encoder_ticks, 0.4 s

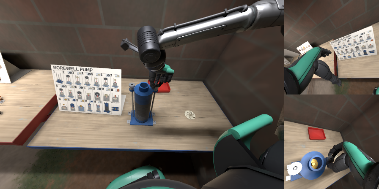R joints 139 47 -123 129 86 -98 132, 412 -208 1031, -1 0 -100, 50 -87 -1, 19, tips 17 30 124, 24 63 125, 5 64 125, -10 40 63, -21 39 57. L joints 92 62 -40 120 80 -109 47, 426 248 1210, 0 0 -100, -100 0 0, 96, tips 15 12 123, 21 -106 124, 4 -106 125, -13 -107 122, -28 -104 102. Torso joints 254. Base. Head -20 40. Camera 129 -28 1308, 64 -26 -72, -34 -94 4
3634,2579,645,3512,3022,930,3553,19,17,30,124,24,63,125,5,64,125,-10,40,63,-21,39,57,3094,2758,1597,3410,2953,808,2586,96,15,12,123,21,-106,124,4,-106,125,-13,-107,122,-28,-104,102,254,0,0,2048,1820,2504

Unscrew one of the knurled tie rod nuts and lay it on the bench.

3663,2872,631,3640,2851,1201,2897,4,17,57,114,22,51,121,5,51,120,-10,41,58,-21,40,53,3093,2759,1598,3410,2953,809,2585,96,15,12,123,21,-106,124,4,-106,125,-13,-107,122,-28,-104,102,254,0,0,2048,1820,2504
